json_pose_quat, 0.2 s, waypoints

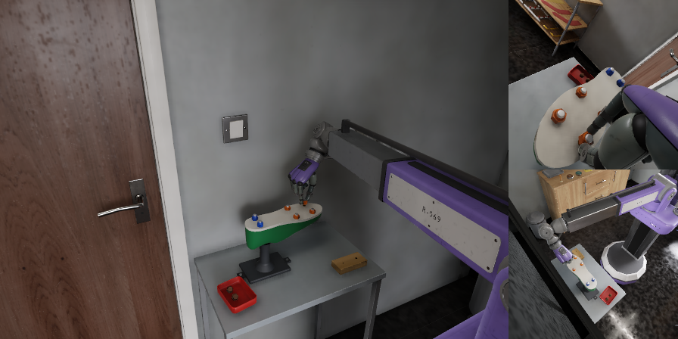R 748 -69 215, 0 -5 -100, -17 98 -5, 0, tips 15 33 122, 16 61 122, 7 33 70, -8 29 64, -17 31 57. Base. Camera -53 488 755, 83 -39 -41, -43 -90 -2
{"arm": {"position": [0.748, -0.069, 0.215], "rotation": [0.000, 0.083, -0.996, 0.026], "gripper": 0.000, "thumb": [0.015, 0.033, 0.122], "index": [0.016, 0.061, 0.122], "middle": [0.007, 0.033, 0.070], "ring": [-0.008, 0.029, 0.064], "little": [-0.017, 0.031, 0.057]}, "base": [0.000, 0.000, 0.000]}

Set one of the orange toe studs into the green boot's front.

{"arm": {"position": [0.748, -0.069, 0.209], "rotation": [-0.001, 0.077, -0.997, 0.025], "thumb": [0.016, 0.044, 0.118], "index": [0.017, 0.050, 0.119], "middle": [0.007, 0.032, 0.071], "ring": [-0.008, 0.028, 0.063], "little": [-0.015, 0.030, 0.059]}}
